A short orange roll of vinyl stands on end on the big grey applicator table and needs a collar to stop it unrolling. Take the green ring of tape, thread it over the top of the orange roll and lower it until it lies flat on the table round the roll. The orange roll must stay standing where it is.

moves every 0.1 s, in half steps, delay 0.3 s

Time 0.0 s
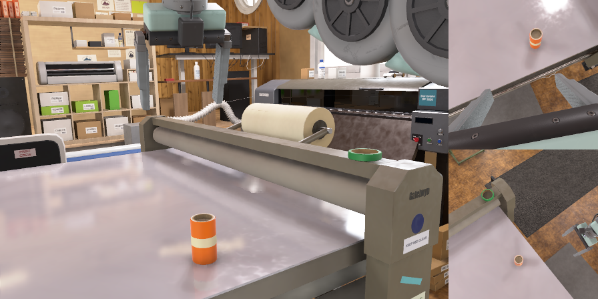C511 R485517405488591539594497534110e518478337

hold
B503497500
B510489500
B519479500
B528470500
B535463500
B539458500
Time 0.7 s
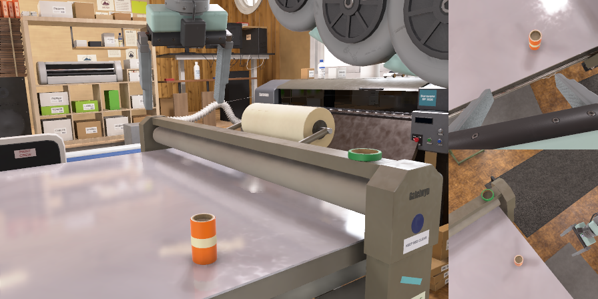C511 R486517409488591539594497534110e519478339

B541457500
B539458501
B535462501
B529469500
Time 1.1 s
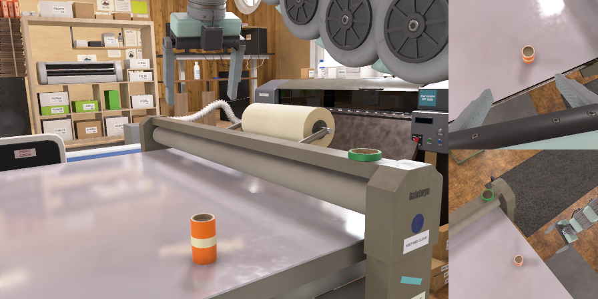C511 R492517428488591539594497534110e525478360

B521478500
B511488500
hold
hold
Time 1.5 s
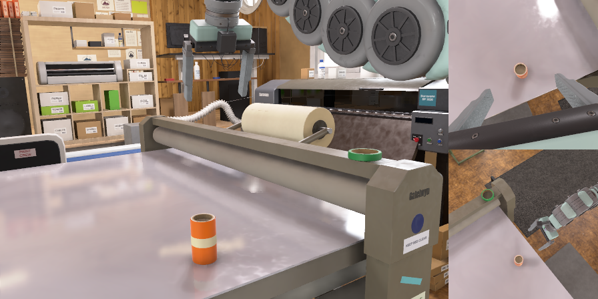C511 R498517451488591539594497534110e531478382

R509504506500502498500 B500500500
R519508516500504498500
R538516533501510494500
R554522544502516492500
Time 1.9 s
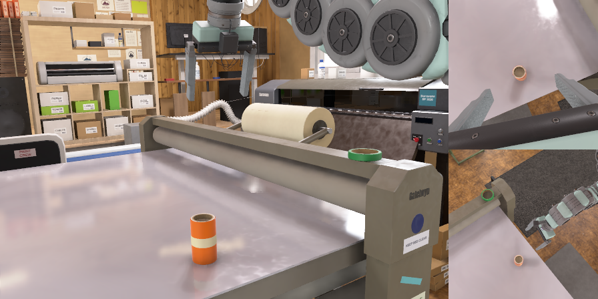C511 R499517454489591539594497534110e532478386

R570526556504522491500e511514525
R579530560506526489500e513520523
R584530559508528490500e517526524
R587528560512530492500e523530525
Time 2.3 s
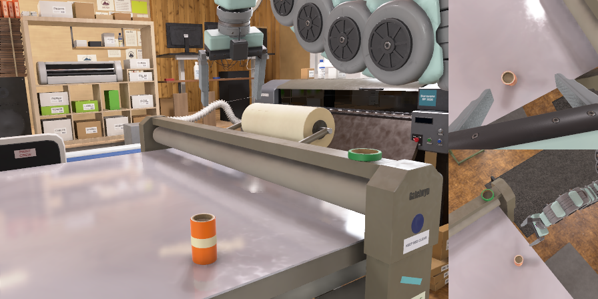C511 R508521462496591541596493525110e534480390

R588528558513528495500
R590528556513526495500e543546536
R590526556515524499500e567560549
R588528556514520501500e588568558
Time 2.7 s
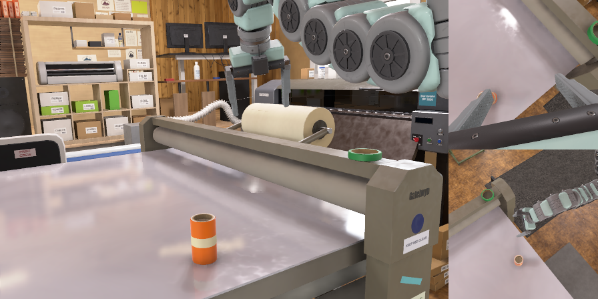C511 R526527475511588546599485504110e537484396

R589528554514514501500e604568561
R587530553514506503500e616566562
R586534549513500505500e625556547
R588534547511496506500e630542534
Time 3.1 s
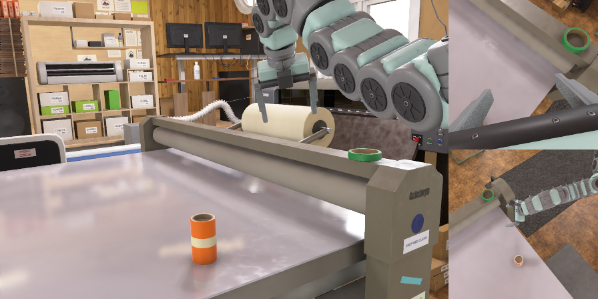C511 R545533487520583552598485486110e551496405

R586534545510494510500e635538529
R586530545512492513500e639534520
R583534540511492515500e632538514
R580528536509490514500
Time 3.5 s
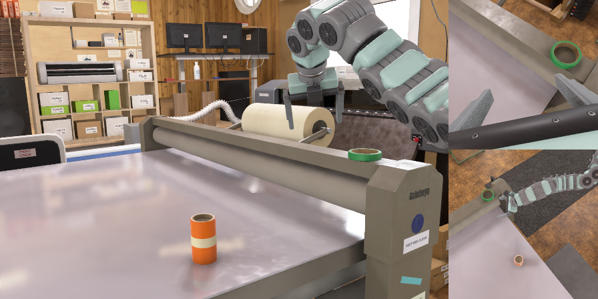C511 R564540497518579559598489485110e576507415

R585530532506492511500
R592530530
R586524527
R577522523
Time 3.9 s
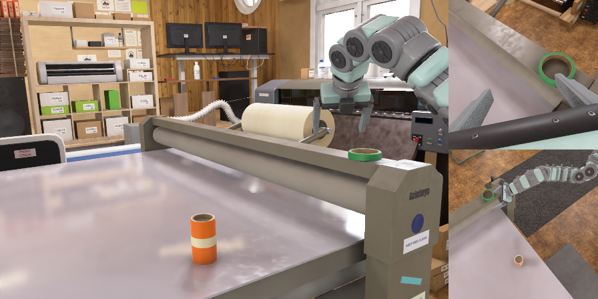C511 R582547505508576565599498489110e602515418

R558516516502500500500
R537512510
R518506504
hold
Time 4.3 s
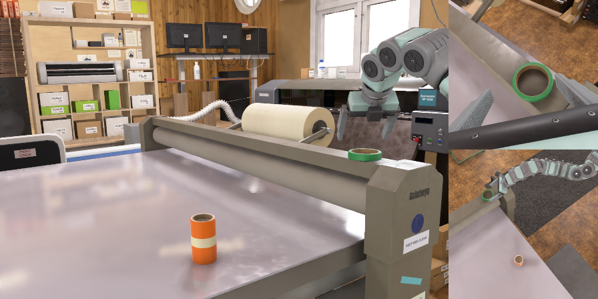C511 R599552510506576565600500490110e617518417

hold
hold
R498506508
R499516516
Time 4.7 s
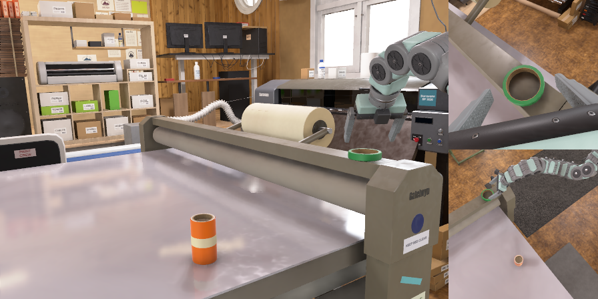C511 R603553510507575565600500490110e621519417

R499528524
R502538529502500500500
R500540527
R500532520
R501526515
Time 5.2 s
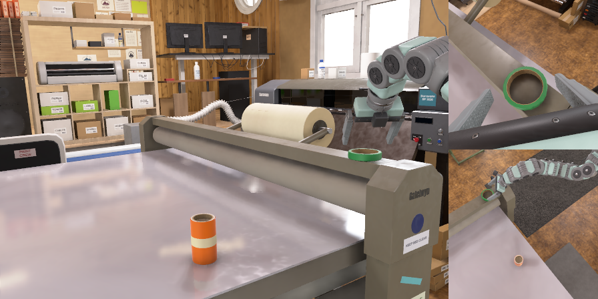C511 R602557514506575565600500490110e618521418

R502518511e494524509
R499508506e497518505
hold
hold
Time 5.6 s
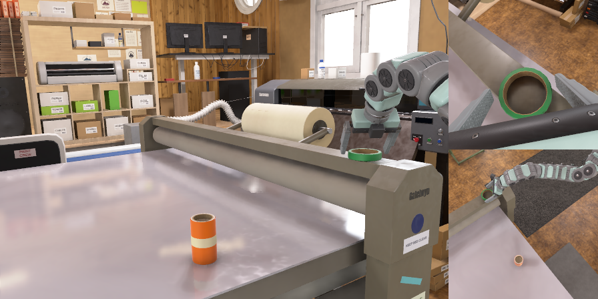C511 R603564518506575566600501490110e614525419

hold
hold
hold
R500500500500500500460
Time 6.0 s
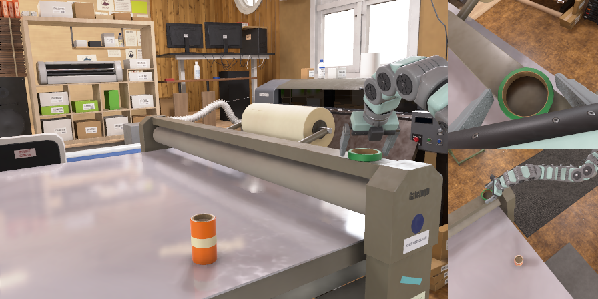C511 R603565519506575566600500490110e614527420

R500500500500500500460
R500500500500500500460
hold
R500500500500500500460
R500500500500500500460
R500500500500500500490
R500500500500500500490
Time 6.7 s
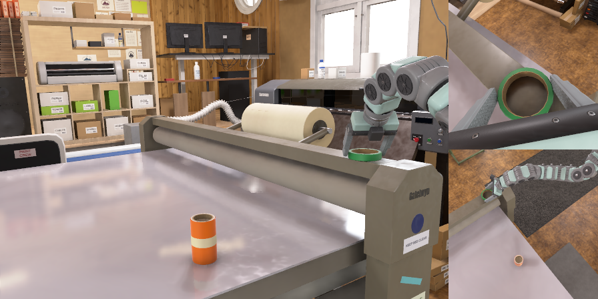C511 R603565519506575566600500490090e614527420

R500492500500500500490
R500480500
R488466497500498500500
R468454489500496500500
R439458477500494500500
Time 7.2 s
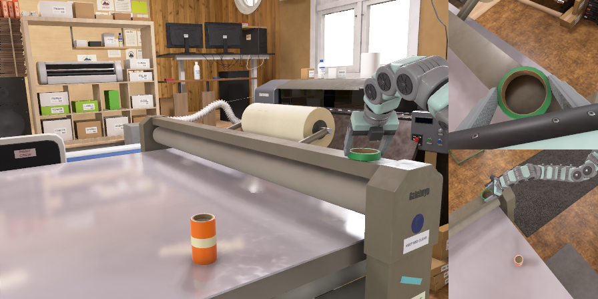C511 R603565519506575566600500490087e614527420

R413476469500490500500
R397500464498488500500
R393514463498486500500
R391520462500484500500
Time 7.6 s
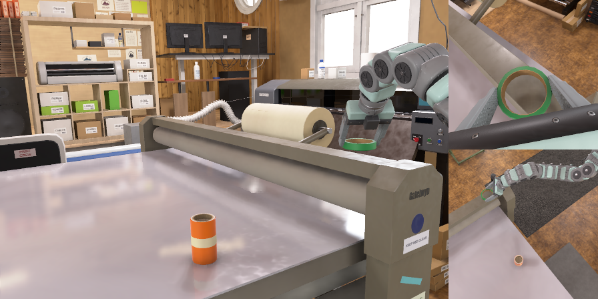C511 R596556517505574567600500493087e612523420

R394524461500484500500
R398526460498484502500
R398526462498484502500
R396526461500482500500
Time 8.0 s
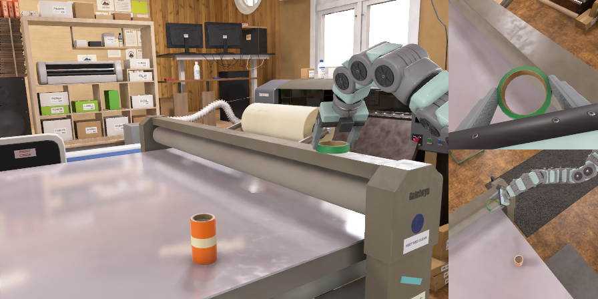C511 R574558509499574567600500503087e603526418

R396524461500482500500
R396522461500482500500
R394520461500482500500
R396522461500482500500
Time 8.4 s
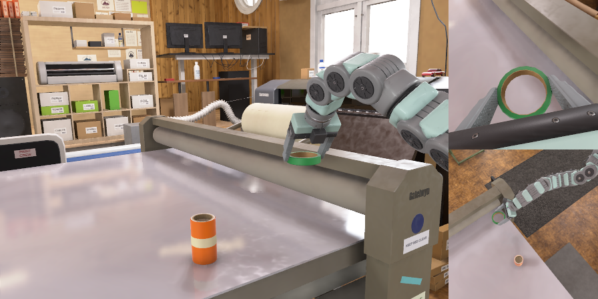C511 R552564501490575566599500515087e592530414

R398524462500484500500
R398524462500484500500
R396524459500484500500
R396522459502484502500
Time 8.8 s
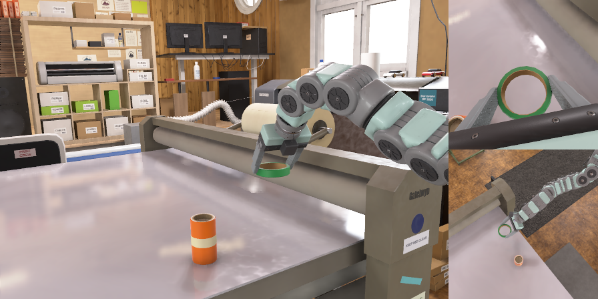C511 R532568493483575564597500526087e580534410

R398524460502486500500
R404524461500488500500
R410520462500490500500
R430514473500492500500
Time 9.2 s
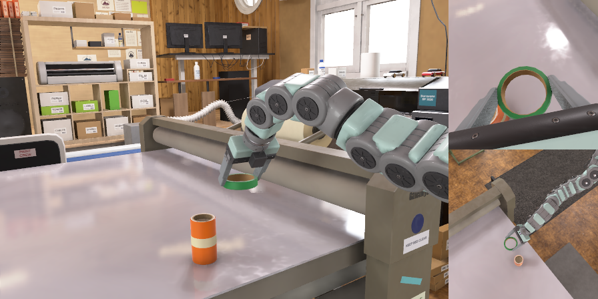C511 R507573484475575561592500539087e566536405

R453508482
R477506491500498500500
hold
hold
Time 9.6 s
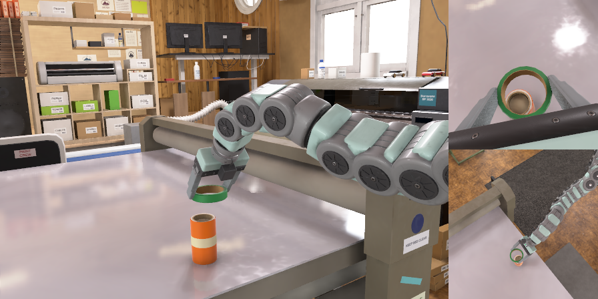C511 R488578477470575559589500546087e552536399

hold
hold
R501510496
R499520494
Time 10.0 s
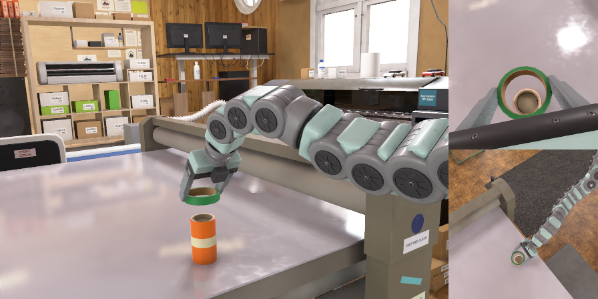C511 R485579476470575558588500547087e549536398

R500530492
R499534494
R501536496
R500536498
R500540498
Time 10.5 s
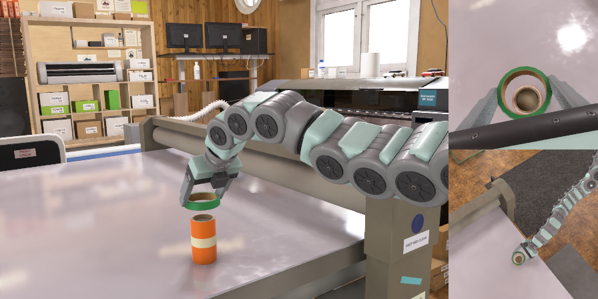C511 R485583475470575558589500547087e550538397

R500546500
R500552500
R502554500
R500554498
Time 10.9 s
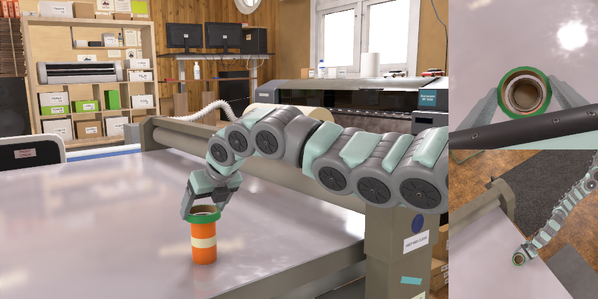C511 R485591474470576558589500547087e550542396

R500558498
R498558498
R498554502
R502546500
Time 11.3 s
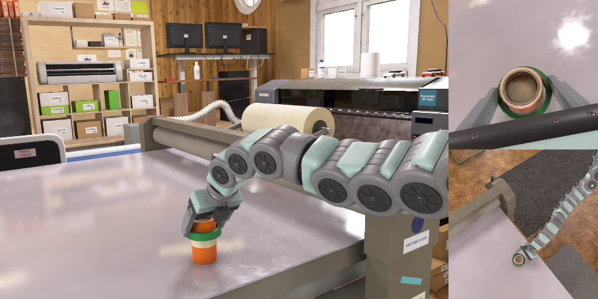C511 R486602474470575558589500547087e549546394

R502536498
R502526498
R498516500
hold
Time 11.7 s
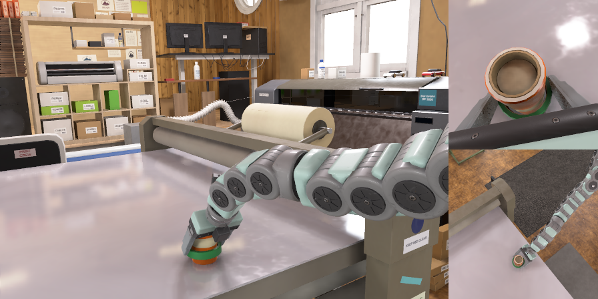C511 R485614474470575558589500547087e547549393

hold
R500502498500500500500
hold
hold
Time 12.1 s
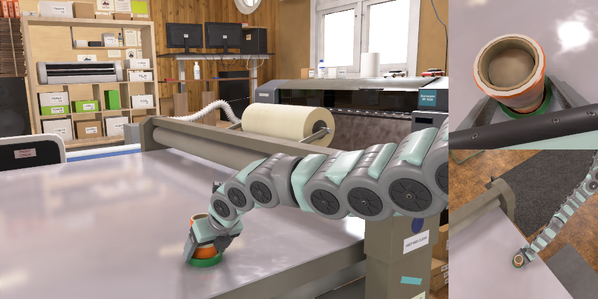C511 R485618474469575559589500547087e546550392

R500502500500500500523
hold
hold
hold
hold
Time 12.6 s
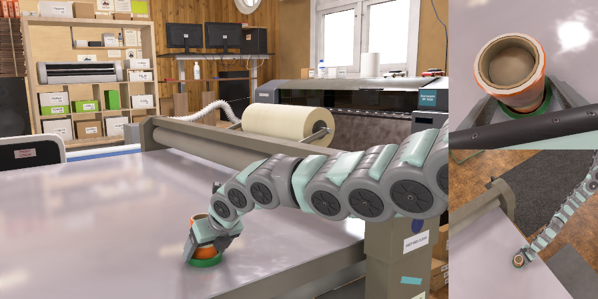C511 R485618474469575559589500547087e546550392

R500500500
R500498500
R503492495
R509482488
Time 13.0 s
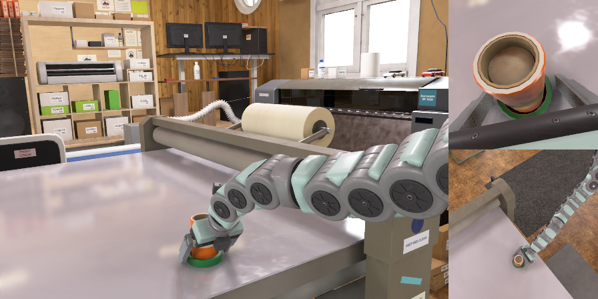C511 R485618474469575559589500546110e546550392

R516466473e539508490
R521448459498500500500
R525434448496500499500
R531430443493500496500
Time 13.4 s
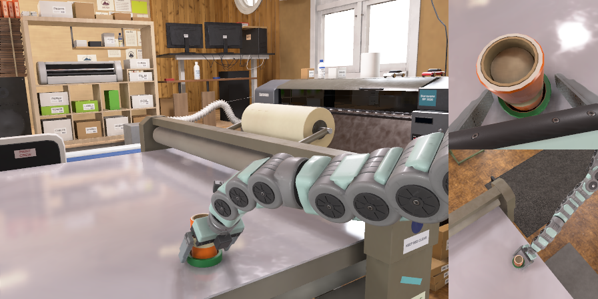C511 R486616473470575559589500546110e548552391

R530434445491500494500e541476507
R522440454493500496500
R517460467495500497500
R510476482
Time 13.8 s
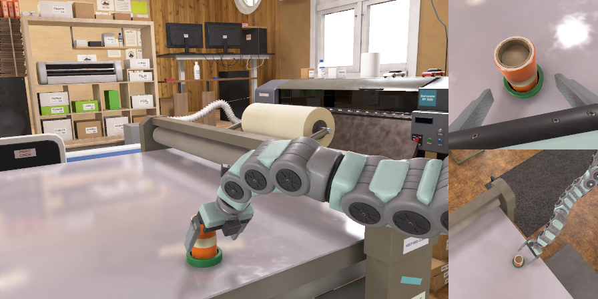C511 R491605464470576558589500546110e560552390

R504488493497500497500
hold
hold
R500500498
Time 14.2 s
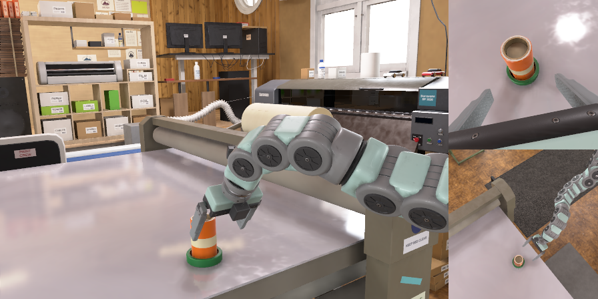C511 R496594454472579555589499546110e565549391

hold
hold
hold
hold
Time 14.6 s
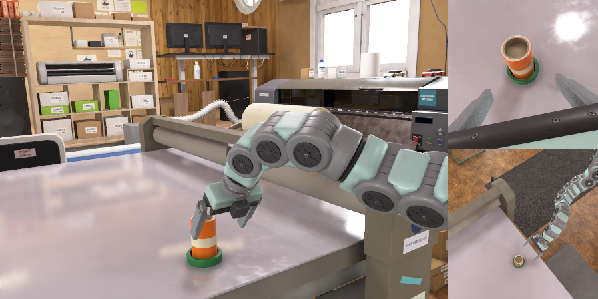C511 R496593454472579554589499547110e565548391

hold
hold
hold
hold
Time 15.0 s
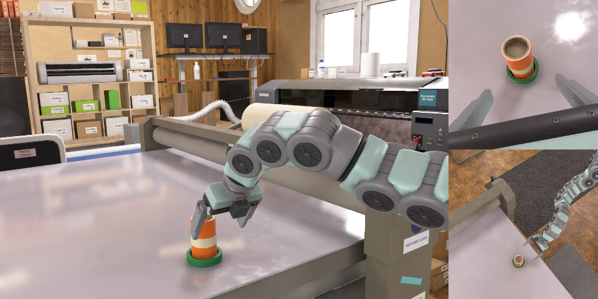C511 R496593454472580554589499547110e565548391

hold
hold
hold
hold
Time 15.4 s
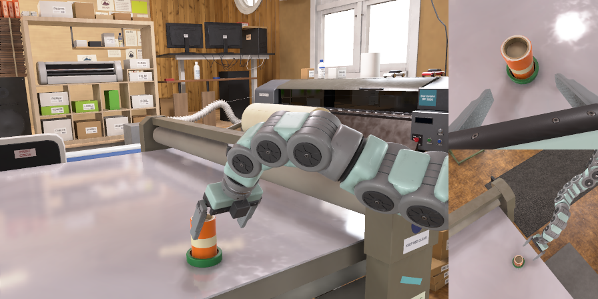C511 R496593454472580554589499547110e565548391

done
